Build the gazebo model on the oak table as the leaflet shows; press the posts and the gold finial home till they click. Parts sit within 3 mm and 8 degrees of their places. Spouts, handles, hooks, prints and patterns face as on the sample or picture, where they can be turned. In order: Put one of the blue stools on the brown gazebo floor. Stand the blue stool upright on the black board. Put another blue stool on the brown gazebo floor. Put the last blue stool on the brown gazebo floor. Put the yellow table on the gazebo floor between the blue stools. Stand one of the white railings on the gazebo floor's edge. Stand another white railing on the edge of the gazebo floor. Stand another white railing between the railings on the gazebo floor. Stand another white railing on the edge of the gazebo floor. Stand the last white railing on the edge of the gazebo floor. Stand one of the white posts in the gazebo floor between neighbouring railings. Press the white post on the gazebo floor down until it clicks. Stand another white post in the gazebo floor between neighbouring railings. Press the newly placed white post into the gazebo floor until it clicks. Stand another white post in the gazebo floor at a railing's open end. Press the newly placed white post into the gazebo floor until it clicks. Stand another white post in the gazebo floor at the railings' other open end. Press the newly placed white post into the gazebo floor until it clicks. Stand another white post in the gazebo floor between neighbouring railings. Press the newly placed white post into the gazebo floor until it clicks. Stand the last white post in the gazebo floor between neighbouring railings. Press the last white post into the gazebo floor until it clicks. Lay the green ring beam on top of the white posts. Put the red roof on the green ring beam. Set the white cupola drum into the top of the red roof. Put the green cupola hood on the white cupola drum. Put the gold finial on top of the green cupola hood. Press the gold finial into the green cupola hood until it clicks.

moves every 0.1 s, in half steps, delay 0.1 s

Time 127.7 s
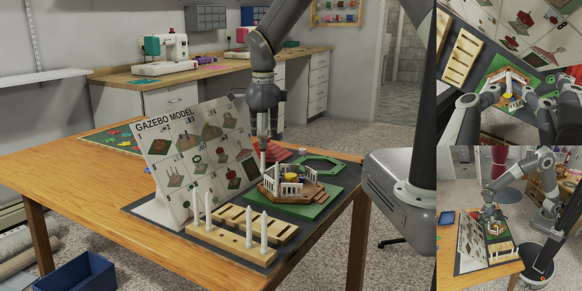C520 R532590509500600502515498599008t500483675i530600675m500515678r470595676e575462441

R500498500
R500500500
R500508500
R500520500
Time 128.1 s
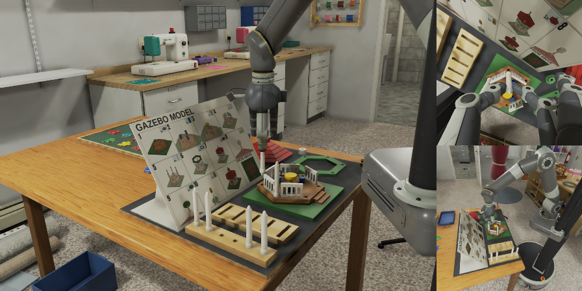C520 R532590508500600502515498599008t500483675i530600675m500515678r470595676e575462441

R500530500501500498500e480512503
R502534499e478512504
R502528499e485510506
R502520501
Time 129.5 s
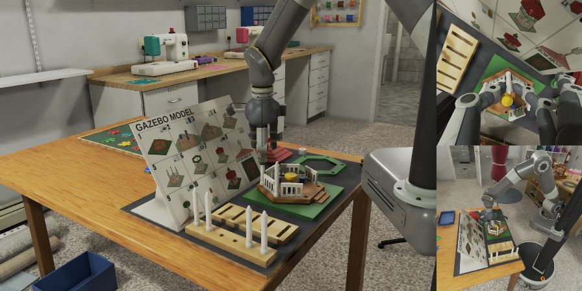C520 R532600508501600503514497599010t500482676i530600675m500516678r470595676e570465443

Rt500496500m500504500
Rt500492500i500507496m500508500r500509496
Rt500488500i500514491m500513500r500517491
Rt500489500i500518487r500517490
Ri500516488r500516489
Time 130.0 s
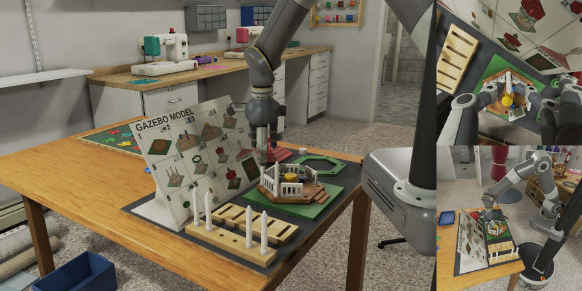C520 R532600508501600503514497599025t500475676i530606671m500524678r470603672e570465443

Ri500512491r500514489
Ri500507494r500511492
Ri500504497r500507495
R500494500498500501500
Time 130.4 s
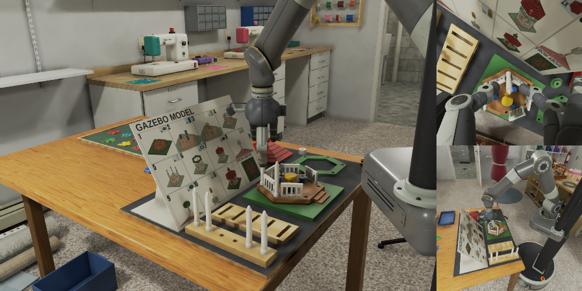C520 R532600508501600503514497599039t500468676i530624658m500531678r470622659e570465443

R500484500494500502500i500504496
R501470502487500504500i500502498
R501456504480500503500i500502498
R503460518480500503500i500503497
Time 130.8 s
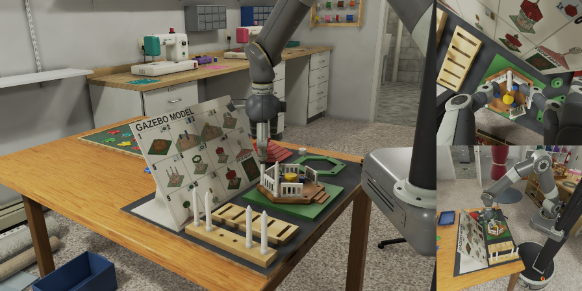C520 R532596508500600498515502599040t500468676i530623659m500531678r470624657e572465444

R506480536482500503500
R507498542486500502500
R506506536490500501500
R502510522r500501499
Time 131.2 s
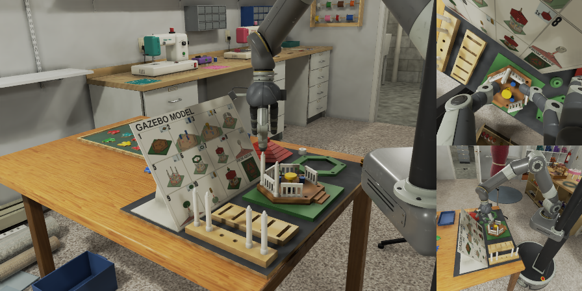C520 R533591514498599485514515598040t500468676i530622659m500531678r470624657e573468452

R501518510
R501526502
R500528500
R502532499
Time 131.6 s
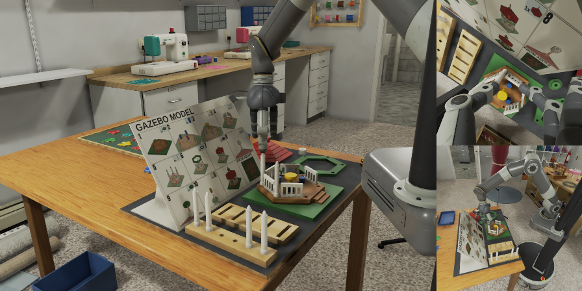C520 R533594517498598483514518597040t500468675i530622659m500531678r470625657e572471456

R502542499
R502544499t500500502
R501544498t500500503
R501542498
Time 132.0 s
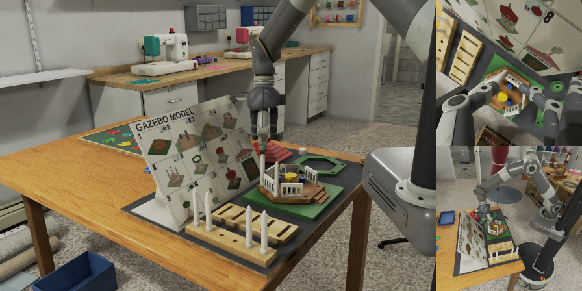C520 R533595518496598481514520597040t500467674i530622659m500531678r470625657e572472459

Rt500500504
hold
R501534498t500501505
R501522498
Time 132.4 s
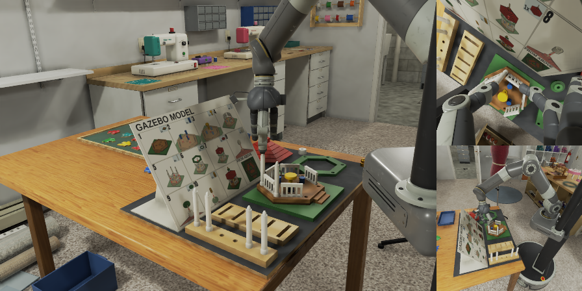C520 R533595518496598479514521597041t500467674i530622659m500531678r470625657e572473459

R501502496
R498478492
R490466480t500508500i500502498m500495500
R476468459508500500500t500508498
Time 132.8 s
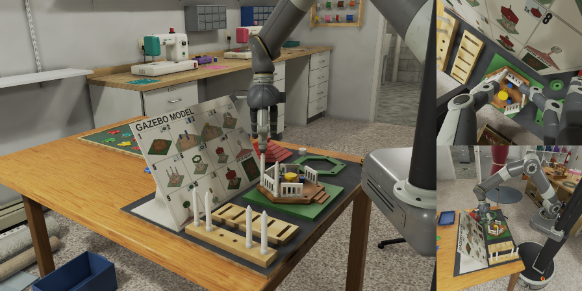C520 R533593517497598481514520597040t500468678i530622659m500531678r470625657e573471457

R462484438508500500500m500495500
R449494421508500498500i500503497m500499500
R442498412508500498500t500501499i500505496m500496500
R441500406508500498500e487484439
